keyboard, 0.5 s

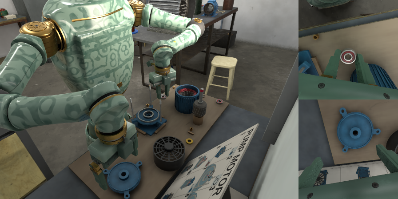R -101 429 301, -1 100 0, 58 1 82, 110. L 37 494 724, 0 100 0, 90 0 43, 31. Base. Camera 553, -3 58 81, 100 5 0

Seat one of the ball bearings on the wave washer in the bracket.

L> a8 r102 s18 x9
